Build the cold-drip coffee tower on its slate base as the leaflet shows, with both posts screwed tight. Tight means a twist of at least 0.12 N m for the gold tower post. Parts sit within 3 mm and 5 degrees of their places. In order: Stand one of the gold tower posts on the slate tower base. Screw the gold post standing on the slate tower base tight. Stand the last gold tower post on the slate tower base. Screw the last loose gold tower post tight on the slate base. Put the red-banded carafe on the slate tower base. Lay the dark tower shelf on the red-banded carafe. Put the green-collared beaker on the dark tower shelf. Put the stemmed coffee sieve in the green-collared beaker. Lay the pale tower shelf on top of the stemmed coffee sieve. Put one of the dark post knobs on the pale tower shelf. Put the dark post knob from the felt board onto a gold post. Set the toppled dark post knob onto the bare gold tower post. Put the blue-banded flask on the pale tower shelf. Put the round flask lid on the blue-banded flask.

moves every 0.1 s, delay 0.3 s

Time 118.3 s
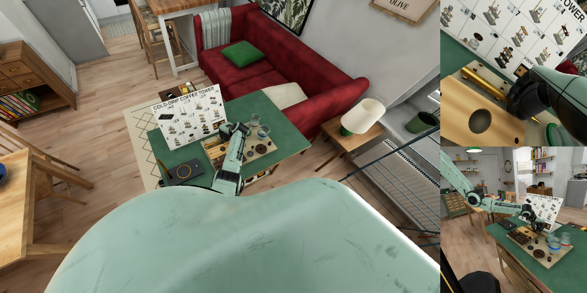C559 R510731405500600501455500589007t519543648i530569650m507569650r487549571e509648300

R498494499503500495500
R498491499503500494500t504532486r500501499
R498490499503500494500
R497490499503500494500
R496491498503500493500
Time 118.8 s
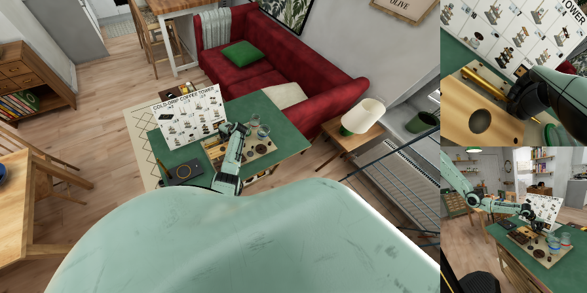C559 R510730404505600503455500589007t519543648i530569650m507569650r487550568e507650296

R496491498504500493500
R496490498504501493500
R496490498503500493500
R495490498503500492500
R495490498504500492500
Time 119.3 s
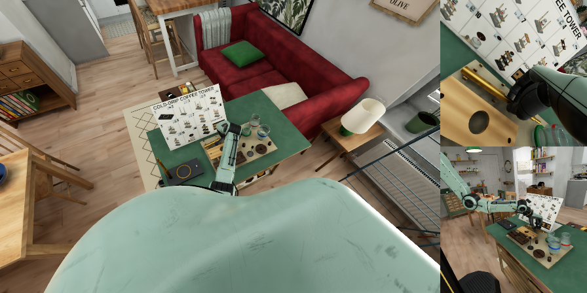C559 R509724404517598509455499589007t519543648i530569650m507569650r487551567e503654289

R494491497504500492500
R494490497504500492500
R494489497504500492500
R493489497504500492500
R492490496504500491500
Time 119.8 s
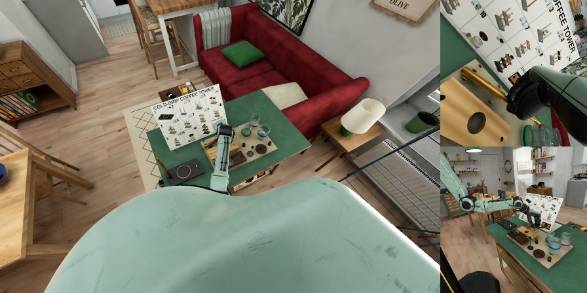C559 R507719403532593516455500589007t519543648i530569650m507569650r487551567e499657282

R492490496505500491500
R492490495505500491500
R491490495505500490500
R490491495505500490500
R489491495505500490500
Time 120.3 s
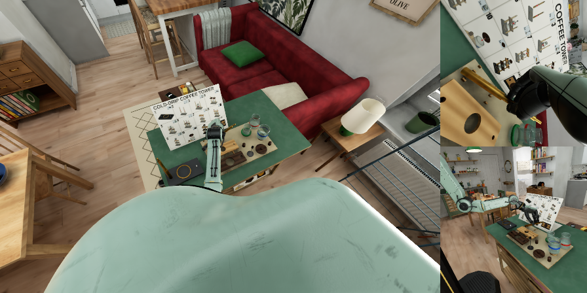C559 R503712401547585524455499589007t519543648i530569650m507569650r487551567e495660275

R489491495505500490500
R488492494505501489500
R488492494505501489500
R487491493505500489500
R487490493505500489500
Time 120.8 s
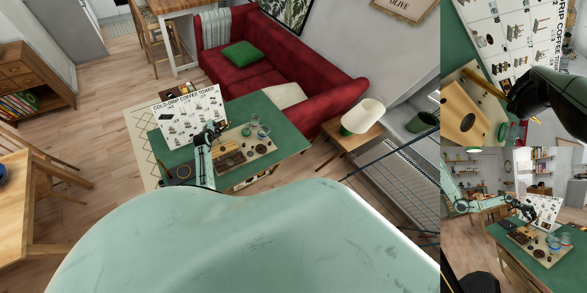C559 R499707398562571532455499589007t519543648i530569650m507569650r487551567e492661269

R486483493505500489500
R486476494506500489500
R487474495506499491500
R489475498506498493500
R490477504507495496500t503532486i498482493
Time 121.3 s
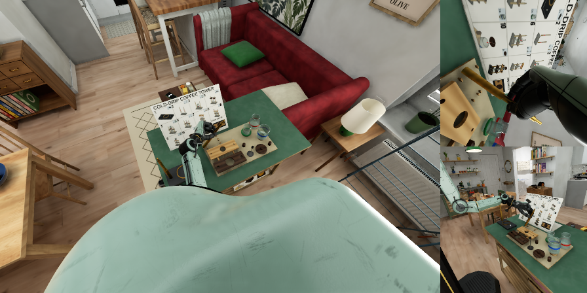C559 R492698395576553538455499589007t519543648i530569650m507569650r487551567e490662265

R490481509509492499500
R490482510511489500500
R490483509511487499500
R489484506511486498500
R488484503511485498500
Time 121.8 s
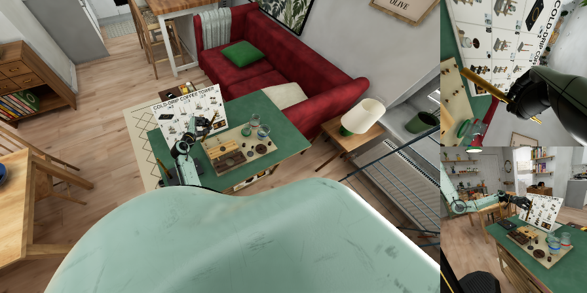C559 R485685397575539553447490584007t519543648i532569650m507569650r487551567e491663261

R488487500510484498500
R489488499510485497500
R488490496510485497500
R488492493508485496500
R491495493505488497500
